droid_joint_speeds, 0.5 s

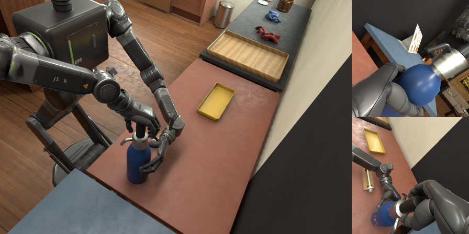R joints 145 40 -146 120 103 -27 26, 432 -149 307, 0 -1 -100, 78 62 0, 46, tips 15 16 125, 21 77 126, 4 77 125, -13 77 121, -27 80 109. L joints 42 7 -55 58 128 -54 -10, 432 -150 137, -64 -77 -8, -77 64 0, 85, tips 15 2 125, 21 -97 125, 3 -98 125, -12 -98 122, -28 -95 107. Torso joints 354. Base. Camera 692 -581 918, -22 65 -72, 87 47 15

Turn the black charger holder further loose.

[-0.26, -0.11, 0.51, 0.15, -0.83, -1.10, 2.10, 0.51, 0.000, 0.000, 0.000, 0.000, 0.000, 0.000, 0.000, 0.000, 0.000, 0.000, 0.000, 0.000, 0.000, 0.000, 0.000, 0.00, 0.00, 0.00, 0.00, 0.00, 0.00, 0.00, 0.28, 0.000, 0.000, 0.000, 0.000, 0.000, 0.000, 0.000, 0.000, 0.000, 0.000, 0.000, 0.000, 0.000, 0.000, 0.000, 0.000, 0.000, 0.000, 0.000]
